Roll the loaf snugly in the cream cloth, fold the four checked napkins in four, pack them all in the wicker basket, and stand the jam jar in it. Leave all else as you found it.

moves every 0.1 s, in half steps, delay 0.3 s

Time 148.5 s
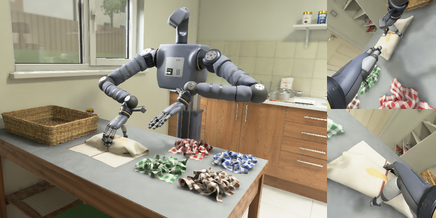C512 R449610541497600496443495418096t515489623i521606624m504606625r487604621l472603603e415548627 L512589537500600500590500543030t556397574i527357597m505347602r483358601l460378585e614541533

hold
hold
hold
Rt500508502i500497501m500497500r500498500l500497502
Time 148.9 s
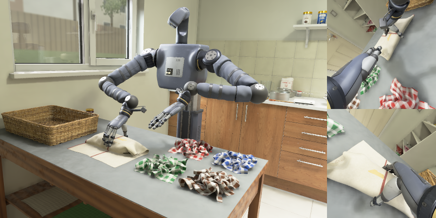C512 R449610541497600496443495418096t515487622i521606624m504607625r487607621l472603603e415549627 L512589537500600500590500543030t556397574i527357597m505347602r483358601l460378585e614541533

Rt500512502i500495501m500495500r500496500l500495503
Ri500495501r500494500 Lr500501500
Rt500505501i500499500m500494500r500494500l500496502 Lr500497496
Rm500494500r500494500l500496502
Rm500494500r500494500l500496502
Rm500494500r500494500l500496502
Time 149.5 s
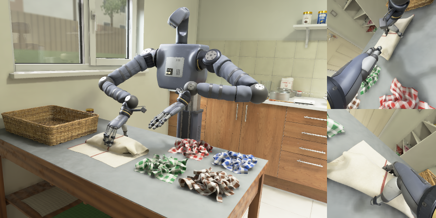C512 R449610541497600496443495418096t515491623i521605624m504603625r487603621l473598605e415549627 L512589537500600500590500543030t556397574i527357597m505347602r483359602l460378585e614541533

Rm500494500r500493501l500496502
Rr500493501l500496502
Rm500494500l500496502
Rr501499500l501495502
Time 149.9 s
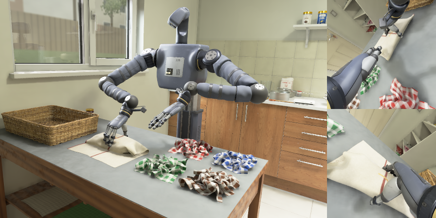C512 R449610541497600496443495418096t516490623i521604625m504597625r487597621l472596607e415549627 L512589537500600500590500543030t556397574i527357597m505347602r483358601l460378585e614541533

R502502502500500500500l501499500
Rt498511502i500499500m500498500r501499500l501501499
Rt498516503i500496501m500497500
Rt498521504i500494502m500495501r500497501
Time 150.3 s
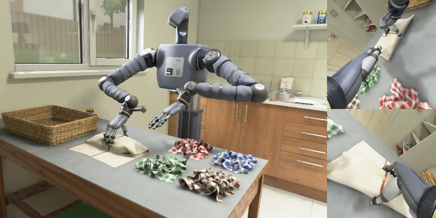C512 R449610541497600496443495418096t517489623i521603625m504596625r487595621l472594607e415548627 L512589537500600500590500543030t556397574i527357597m505347602r483358601l460378585e614541533

hold
Rt499521503
Rr500498500l499501500
Rm501494500
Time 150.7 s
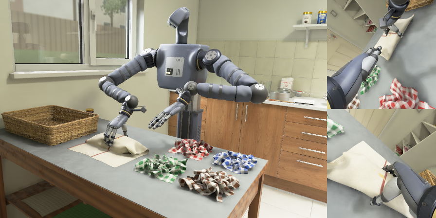C512 R449610541497600495443494418095t517489623i520602625m504596625r487596621l473594607e415549627 L512589537500600500590500543030t556397574i527357597m505347602r483358601l460378585e614541533

hold
R498502498502500498500
R498500498506500496500
R496500496510500492500
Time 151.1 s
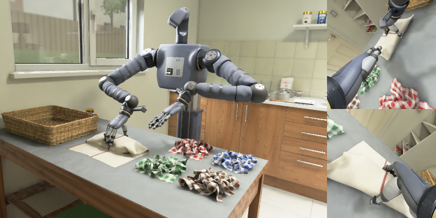C512 R449610541497600495443494418093t517491623i520602625m503597626r487597622l473595607e415548627 L512589537500600500590500543030t556397574i527357597m505347602r483358601l460378585e614541533

R496498494514500490500
R496496492516500490500 Lr500501500
R496496492516500490500 Lr499497496
R494496494516500490500l500499500
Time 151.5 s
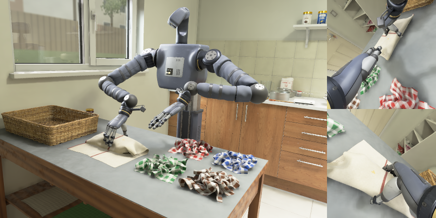C512 R449610541500600499443499418093t517492623i520603625m504598625r487597621l472595607e415548626 L512589537500600500590500543030t556397574i527357597m505347602r483358601l460378585e614541533

R496496494516500490500
R496498492516500490500l500501500
R496498494516500490500e504486480 Lr500497496
R496498494516500490500
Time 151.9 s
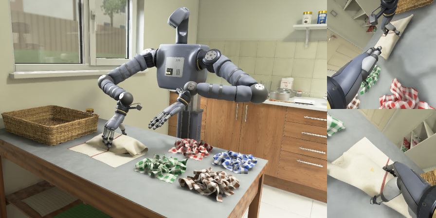C512 R448609540508599511443514419093t517492624i520603625m504598626r487597621l472595607e415545623 L512589537500600500590500543030t556397574i527357597m505347602r483359602l460378585e614541533

R496498494516500490500l500502499
R496498494516500490500
R496498494516500490500
R496500494516500490500l500503499
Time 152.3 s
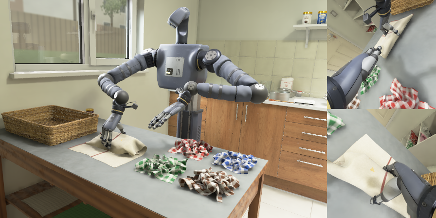C512 R447609539515597521445525421093t517492624i520603625m504598626r487597621l472596607e416543619 L512589537500600500590500543030t556397574i527357597m505347602r483358601l460378585e614541533

R496500494516500490500l500503499
R496500494516500490500
R496500494516500490500l500499500
R496502494518500490500l500501500
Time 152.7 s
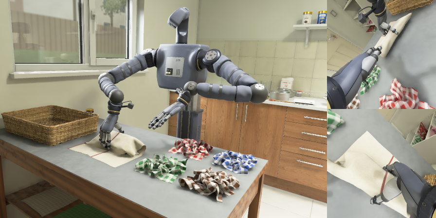C512 R447608538522592532447539424093t516492624i520603625m504598626r487597621l472598606e418542615 L512589537500600500590500543030t556397574i527357597m505347602r483358601l460378585e614541533

R496502494518500490500l500504498
R496502494516500490500l499506497
R496502496516500490500
R496502496516500490500l499500500
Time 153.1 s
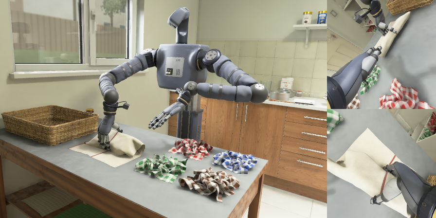C512 R446607536530585543451552430093t516492624i520603625m504598625r487597621l472599605e421541610 L512589537500600500590500543030t556397574i527357597m505347602r483358601l460378585e614541533

R496504498516500490500l500499500
R498504498512500492500
R498502500510500494500l500502499
Rl500503498
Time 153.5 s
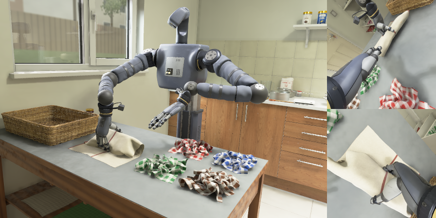C512 R445607535535579551455562435093t516493624i520603625m504598625r487597621l472605602e426540604 L512589537500600500590500543030t556397574i527357597m505347602r483358601l460378585e614541533

R502504504504500498500
Rl500498501
Rl500498501
Rl500498501
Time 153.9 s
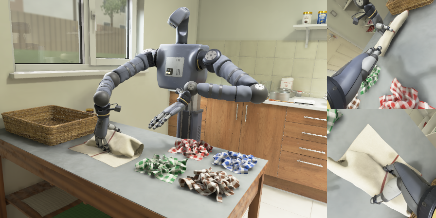C512 R444606534539573556459568440093t516493624i520603625m504598625r487597621l471605602e429539601 L512589537500600500590500543030t556397574i527357597m505347602r483358601l460378585e614541533

Rl500498501 L492506508500498502500
Rl499498501 L482516520498496504500
Rl499498501 L471528537496494506500e468544509
Rl499498501 L461536549496492506500e458560515
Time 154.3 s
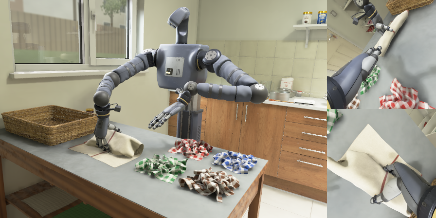C512 R444606534539573556459569440093t517493624i520603625m504599625r487597621l473600605e429539601 L512589537500600500590500543030t556397574i527357597m505347602r483358601l460378585e614541533

Rl500499501 L455540553496490508500e451570525
L453542555494490508500e451574533
L455542555494492508500
Rl500501499 L455540555494492508500
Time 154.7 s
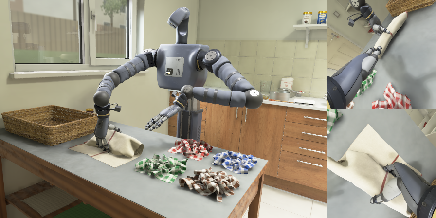C512 R445606534539573556459569440093t517493624i520603625m504599625r487597621l472595607e429539601 L506594544497600498588504546030t556397574i527357597m505347602r483358601l460378585e608550535

Rl500501500 L455540553494490508500
L455540553496490508500
L451540549496492508500
Rl500502499 L445536541496494506500e447538539
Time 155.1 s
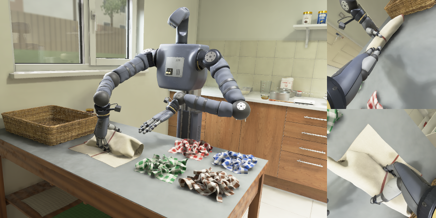C512 R445606534539573556459569440093t517493624i520603625m504599625r487597621l472595607e429539601 L496603555491599494585511552030t556397574i527357597m505347602r483358601l460378585e598565543

Rl500501499 L439532533e437530527
Rl500502499 L433530523e435524523
Rl500498501 L438524513e442516519
L450516505e454508511
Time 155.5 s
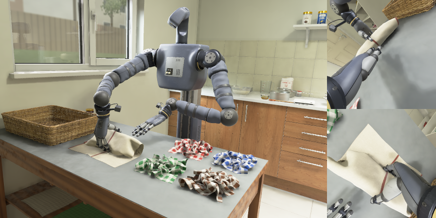C512 R445606534539573556459569440093t517493624i520603625m504599625r487597621l472596606e429539601 L485611566486599490580517557030t556397574i527357597m505347602r483358601l460378585e587576553

Rl500505497 L466510495
Rl500502499 L480506484
Rl500498501 L488502478
Rl499506497 L488500480
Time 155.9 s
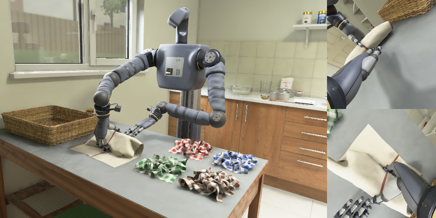C512 R444606534539573556459569440092t517493624i520603625m504599625r487597621l472596607e429539601 L472617569486599490580517557030t556397574i527357597m505347602r483358601l460378585e574580557

L488500484
Rl500501499 L492502488
Rl501500500 L496502492
Rl500501499
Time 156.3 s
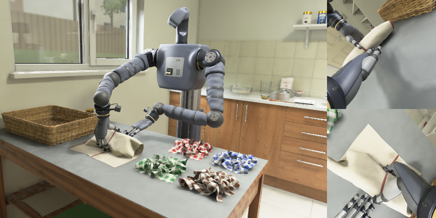C512 R445606534539573556459569440092t517493624i520603625m504599625r487597621l472599605e429539601 L468618565486598490580517557030t556397574i527357597m505347602r483358601l460378585e572579556

Rl500504498
Rl500499501
R500500500500500500500l500499501
Rl500499500 Lr500501500
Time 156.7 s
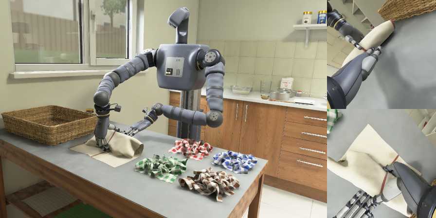C512 R445606534539573556459569440093t517493624i520603625m504599625r487597621l472604603e429539601 L467618563486598490580517557030t556397574i527357597m505347602r483358601l460378585e571579556

Lm499500499r500497496
Rl500499501
Rl499498501
Rt499513502i501496501m500495500r501500500l499500500
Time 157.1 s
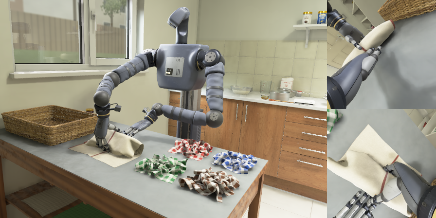C512 R444606534539573556459568440092t517493624i520603625m504599625r487597621l472602604e429539601 L467618563486598490580518557030t556397574i527357597m505347602r483359602l460378585e571579556

R500502504504500500500t499501500i501503499m500505499r500508499l499506496
R500504504t499491496i501510495m500514496r500516496l500511493
Rt499486495i500513494m500516495r500516495l501509494 Lm500499500
Rt499486494i500515492l500508495 Lm500499500
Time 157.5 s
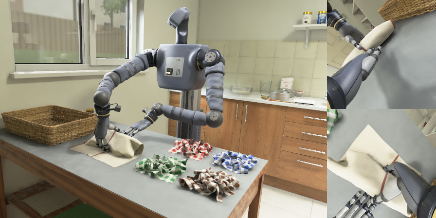C512 R444606534539573556459568440092t517493624i520603625m504599625r487597621l472599605e429539601 L467618563486598490580517557030t556397574i527357597m504347602r483358601l460378585e571579556

R498506502t500493496i501516490m500510496r500505498
Rt500498498i501516489m500510497r500504499 L498500498
Ri501515488m500509497 L498500498
Ri501512491m500509497
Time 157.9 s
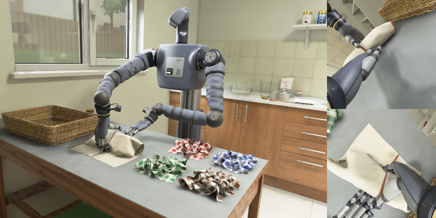C512 R445606535539572557459569441096t515481619i520607624m504609622r487613617l472610598e429539601 L468618564486598490580517557030t556397574i527357597m505347603r483358601l460378585e571579556

R496506498i501510494m500510497 Lm500499499
R496504498i501507497m500511497r500503499
R494504498500500498500i501505499
R494504498i501505500m500511498r500502499 Lm500500499
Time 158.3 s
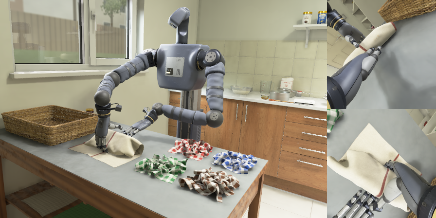C512 R445606535539572557459569441096t515479617i521616615m504612620r487615617l472613596e429539601 L467618564486598490580518557030t556397574i527357597m504347603r483358601l460378585e571579556

R496502496i501504500 Lm500499498
R496502496i501503500m500511497 Lm500499498
R496502496i501502500r500499500
Ri501501501
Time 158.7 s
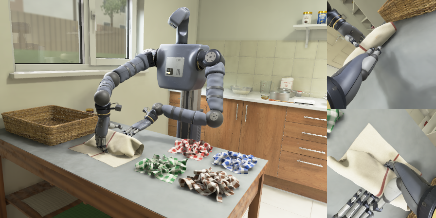C512 R445605535539572557459569441096t515479617i521618615m504614620r487617616l472613596e429539601 L467618564486598490580518557030t556397574i527357597m504347603r483358601l460378585e571579556

R496502498i501500501
Lr500501500
Ri501499500 Lr499497496
hold
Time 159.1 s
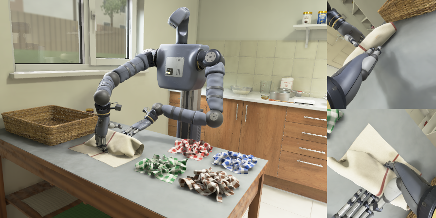C512 R445605535539572557459569441096t515479617i521618617m504616620r487616616l472613596e429539601 L467618564486598490580517557030t556397574i527357597m504346601r483358601l460378585e571579556

R498502498i501499500
Rt501499500i499500500m499510496r500501499l500501499 Lm500499500
R496498494t500493496i499505496m499516490r500507495l500506494 Lm500500501r500497496
R492490490496500502500t499493496m500516489
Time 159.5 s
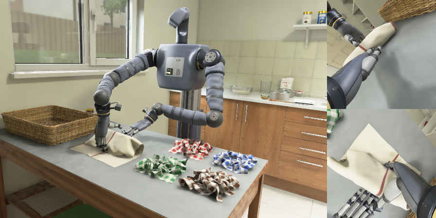C512 R445605535540572557459569441096t515479617i522617618m504616620r487616616l472613596e428539601 L467618564486598490580517557030t556397574i527357597m504346601r483359603l460378585e571579556

R488478484492500506500t498495497m500514490 Lm500500499
R486468480490500508500t500498499m500502498r500501499
R485462476488500508500m500493504 Lm500500499
R485462476488500506500m500491506
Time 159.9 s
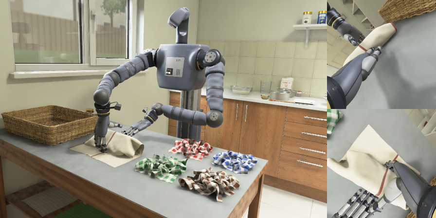C512 R444604534539573556459569440096t515473615i521621615m504628613r487622612l472617592e428538601 L467618564486598490580517557030t556397574i527357597m505347602r483358601l460378585e571579556

R482460482486500508500m500493504
R478460492482500512500 Lm499499499
R472458505478500516500
R466454517474500517500
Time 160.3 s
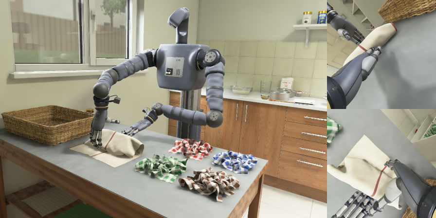C512 R441597529535579550455561435096t515471614i521622614m504626613r487623611l471619590e426535601 L467618564486598490580517557029t556397574i527357597m505347602r483358601l460378585e571579556

R464452523472500519500e443480563 Lm499499499
R464454523472500519500
R464454521472500519500
R464454521472500519500
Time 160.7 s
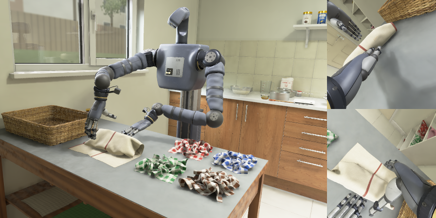C512 R435588529525589537449545426096t515471614i521622614m504623615r487623611l471619590e418532609 L467618563486598490580517557030t556397574i527357597m504347602r483358601l460378585e571579556

R470460519476500517500
R476470515482500512500
R486482508488500508500
hold
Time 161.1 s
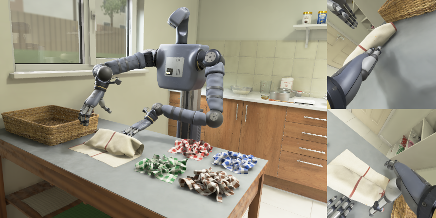C512 R427579533513597519445523420096t515471614i521622614m504623615r487623611l471619590e408528622 L467618563486598490580517557030t556397574i527357597m504346601r483358601l460378585e571579556

R500500500 Lm501500500
hold
hold
L500498500
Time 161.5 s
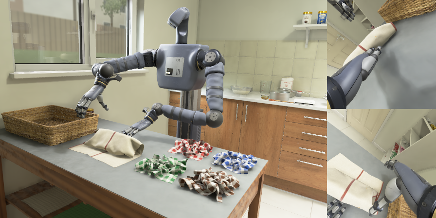C512 R423574535505600507443508418096t515471614i521622614m504623615r487623611l471619590e405527628 L467618564486598490580517557030t556397574i527357597m504346601r483358601l460378585e571579556

L498496498
L496492494m499499500
L496488490
L494488490
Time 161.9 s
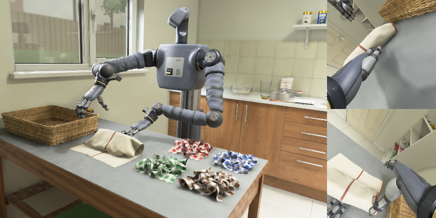C512 R423574535505600507443509418096t515471614i521622614m504623615r487623611l471619590e405527628 L467618563486598490580517557030t556397574i527357597m505347602r483358601l460378585e571579556

L494488490m500499499
L494488490m500500499
L492488488
L490488484m500499499
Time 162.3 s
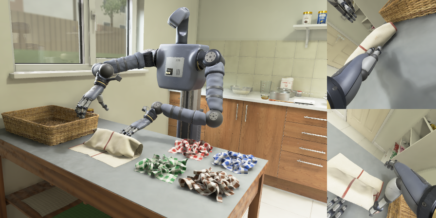C512 R423574535505600507443509418096t515471614i521622614m504623615r487623611l471619590e405527628 L466616562486598490580517557030t556397574i527357597m504346602r483358601l460378585e570579555

L488486482m500499499
L486486478
L483486474m500501501
L481486472
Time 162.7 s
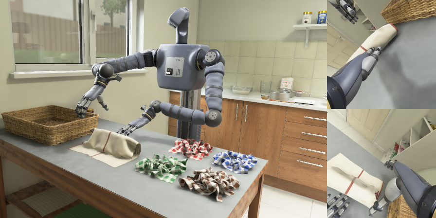C512 R423574535505600507443509418096t515471614i521622614m504623615r487623611l471619590e405527628 L464613559486598490580517557030t556397574i527357597m504346601r483358601l460378585e568578553

L481486470
L479488470e484486482
L477492468e482486482
L477496466e484488486
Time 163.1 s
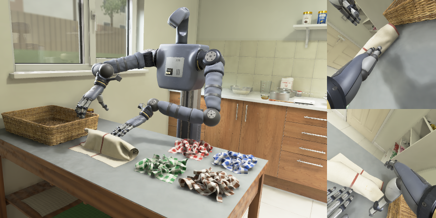C512 R423574535505600507443509418096t515471614i521622614m504623615r487623611l471619590e405527628 L461610554486598490580517557030t556397574i527357597m504346602r483358601l460378585e565576551

L477500466e484490488
L477502466e484490488
L479504468
L483504474
